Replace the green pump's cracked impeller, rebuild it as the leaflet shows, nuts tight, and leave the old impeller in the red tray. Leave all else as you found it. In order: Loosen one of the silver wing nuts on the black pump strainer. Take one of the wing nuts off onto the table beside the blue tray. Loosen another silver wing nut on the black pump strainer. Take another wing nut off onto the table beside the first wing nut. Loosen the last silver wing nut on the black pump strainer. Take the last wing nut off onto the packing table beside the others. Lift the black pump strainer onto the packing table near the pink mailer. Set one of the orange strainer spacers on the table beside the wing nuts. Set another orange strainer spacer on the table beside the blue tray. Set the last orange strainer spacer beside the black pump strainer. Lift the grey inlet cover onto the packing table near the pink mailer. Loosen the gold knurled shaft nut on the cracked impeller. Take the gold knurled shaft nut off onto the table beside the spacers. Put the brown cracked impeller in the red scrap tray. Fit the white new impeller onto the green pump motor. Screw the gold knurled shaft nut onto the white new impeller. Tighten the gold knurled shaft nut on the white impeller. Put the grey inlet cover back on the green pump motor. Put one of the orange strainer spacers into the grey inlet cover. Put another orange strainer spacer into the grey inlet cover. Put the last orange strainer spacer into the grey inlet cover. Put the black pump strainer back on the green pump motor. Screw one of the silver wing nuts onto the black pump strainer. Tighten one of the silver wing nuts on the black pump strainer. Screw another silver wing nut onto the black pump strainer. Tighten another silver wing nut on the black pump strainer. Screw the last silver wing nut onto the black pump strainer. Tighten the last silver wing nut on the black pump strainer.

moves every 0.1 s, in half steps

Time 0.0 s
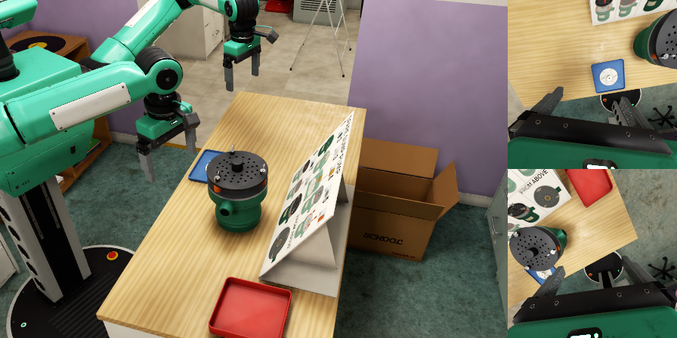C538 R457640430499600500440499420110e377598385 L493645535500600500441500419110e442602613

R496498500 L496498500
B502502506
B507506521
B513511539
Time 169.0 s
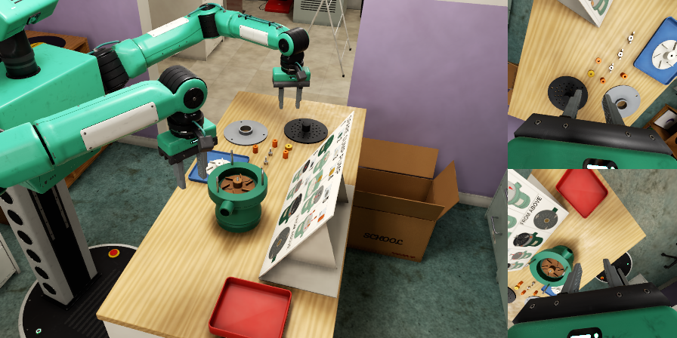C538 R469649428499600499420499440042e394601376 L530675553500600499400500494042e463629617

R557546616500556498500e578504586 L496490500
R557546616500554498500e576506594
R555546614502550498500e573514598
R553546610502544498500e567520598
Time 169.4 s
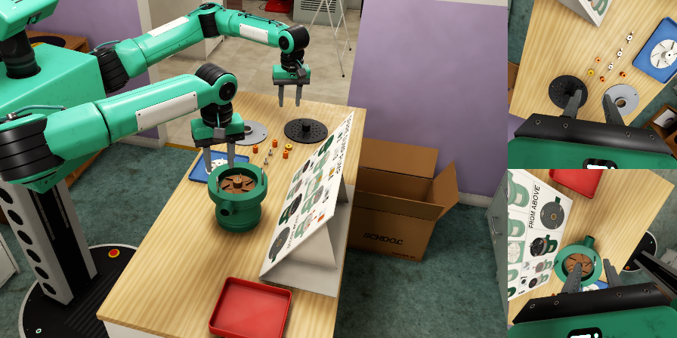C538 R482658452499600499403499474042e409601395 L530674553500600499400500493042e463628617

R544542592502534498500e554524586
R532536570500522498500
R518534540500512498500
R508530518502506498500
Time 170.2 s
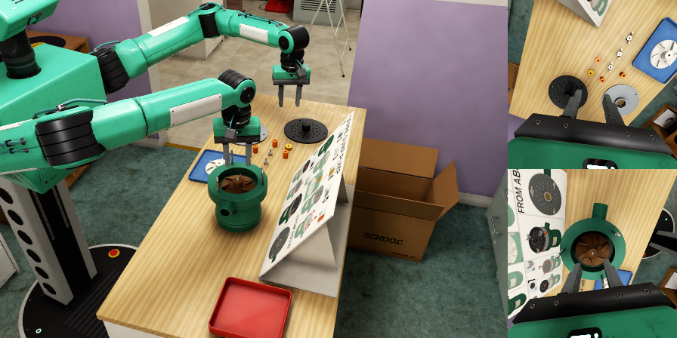C538 R491669468500600500400500493042e419607409 L530674553500600499400500494042e463628617

hold
R498500498
hold
hold
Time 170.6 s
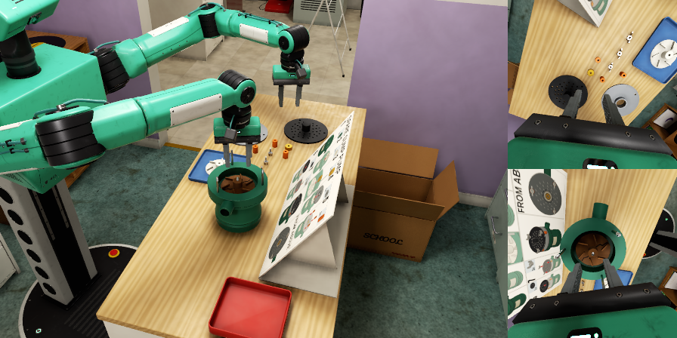C538 R491670468500600500400500493042e419607409 L530674553500600499400500493042e463628617

hold
R494516494
R494536490
R496554490
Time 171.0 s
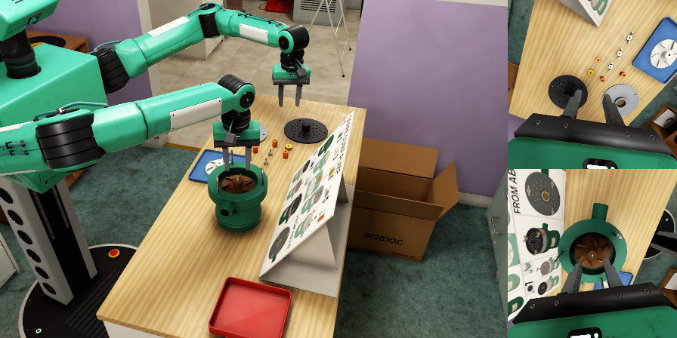C538 R490673467500600500400500493042e419609408 L530674553500600499400500493042e463628617

R496556492498500500500
R496548498
R496530500
R496514500 L496496500
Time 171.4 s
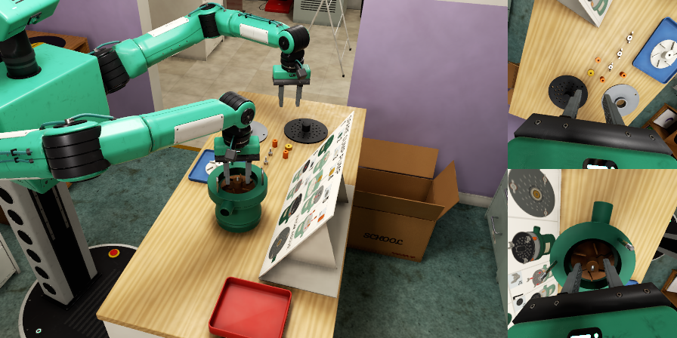C538 R490683466500600499400500493042e421613407 L530674553500600499400500493042e463628617

hold
hold
R498498498500500500460
R498498498500500500460
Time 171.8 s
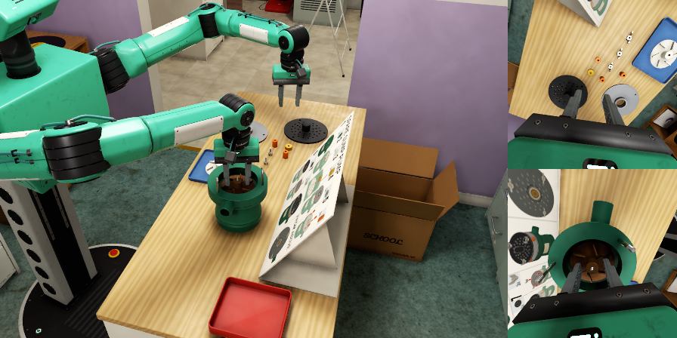C538 R490684466500600499400500493038e421614407 L530674553500600499400500493042e463628617

R498498500500500500462
hold
hold
R496498498
hold
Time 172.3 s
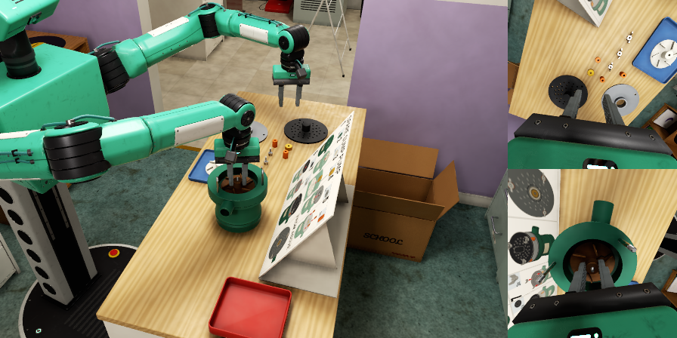C538 R490684466500600499400500493023e421614407 L530674553500600499400500493042e463628617

hold
hold
R498482500
R496468500
R496458500
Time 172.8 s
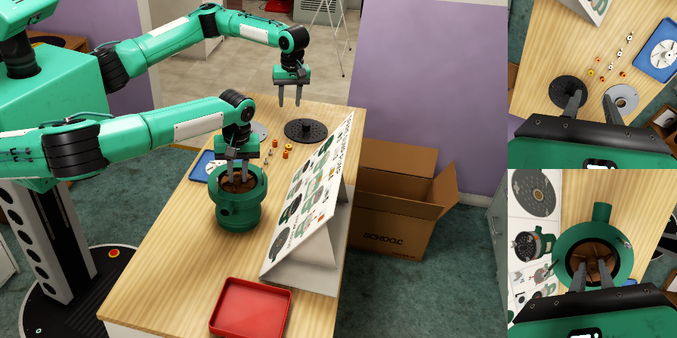C538 R490680466500600499400500493023e420612407 L530674553500600499400500493042e463628617

R496460498
R498460498e496484508
R498460498e496482510
R496448496e492478506
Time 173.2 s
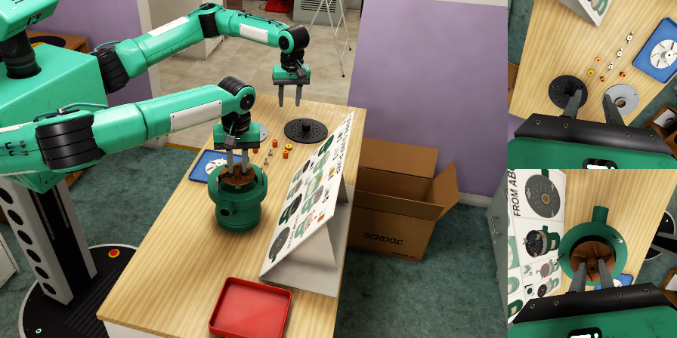C538 R490672466500600499400499493023e419608408 L530674553500600499400500493042e463628617

R498440486
R502444464
R504464438
R510480406
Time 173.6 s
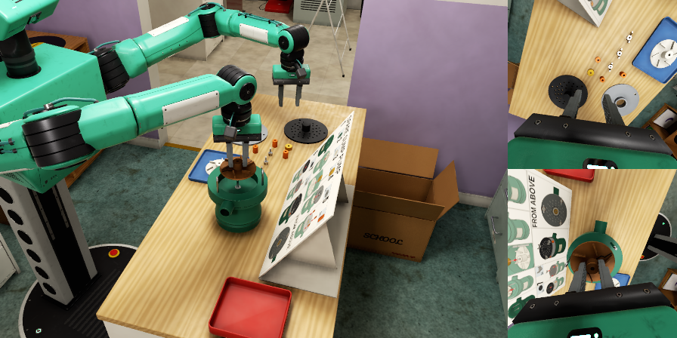C538 R491662457500600499400500493023e416604405 L530674553500600499400500493042e463628617

R511492380
R513502366
R513510364e478520446
R513528370e482526452
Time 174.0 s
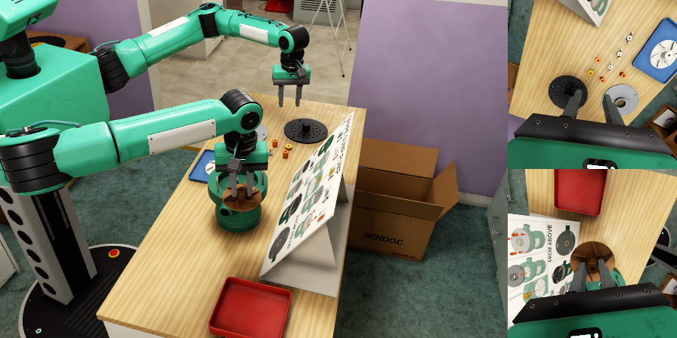C538 R494664430500600500400500493023e411607392 L530674553500600500400500494042e463628617

R511546376e486536454
R511568384e492548460
R511582390
R509588398
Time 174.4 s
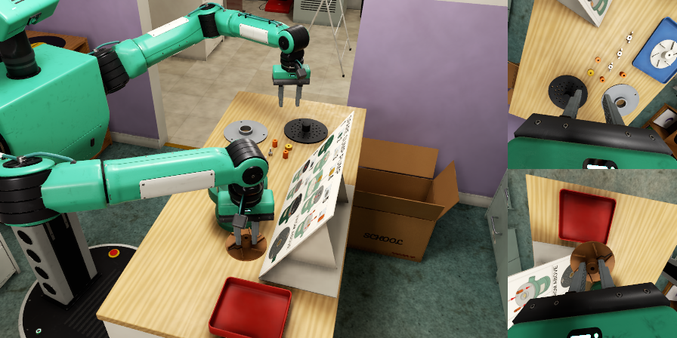C538 R497679406499600500400499493023e408616383 L530674553500600499400500493042e463628617

R507590402
R508586416
R506578432
R502562458
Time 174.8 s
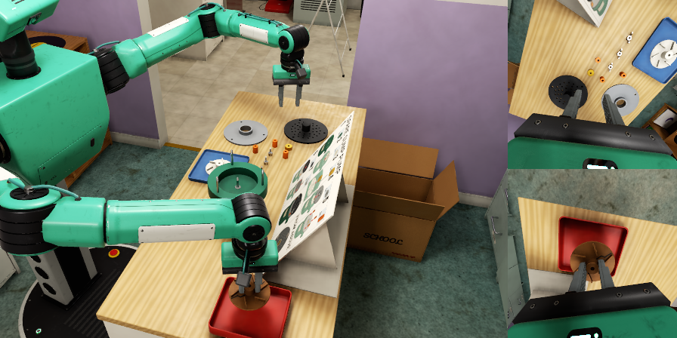C538 R499697390499600500400499493023e407627378 L530674553500600499400500493042e463628617

R500542480
R498518494
hold
R496498500500500498500
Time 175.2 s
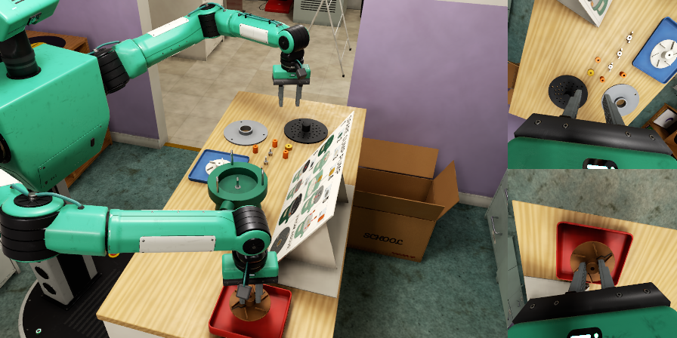C538 R499701389499600500400499493023e408631378 L530674553500600499400500493042e463628617

hold
hold
R498516500
R498534502
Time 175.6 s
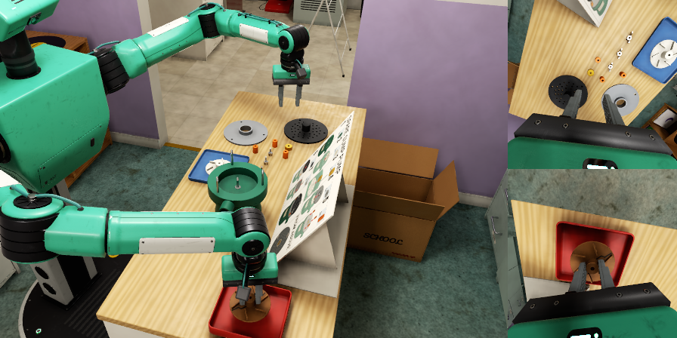C538 R499703389500600500400500493023e408631377 L530674553500600499400500493042e463628617

R496546502
R496544500
R496534500
R496522500
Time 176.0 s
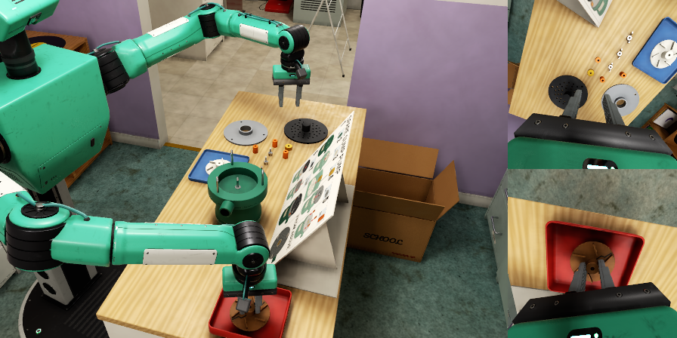C538 R499712389500600500400500493023e408636378 L530674553500600499400500493042e463628617

R498508500
hold
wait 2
R498504500500502498500
R498508500
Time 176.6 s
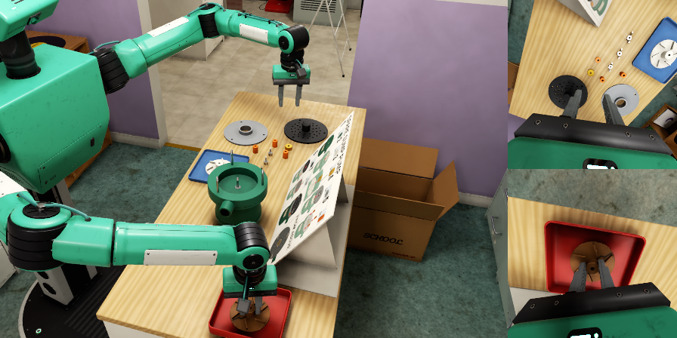C538 R499712389500600499400500494024e409637378 L530674553500600499400500493042e463628617

R498498500500500500500
hold
hold
hold
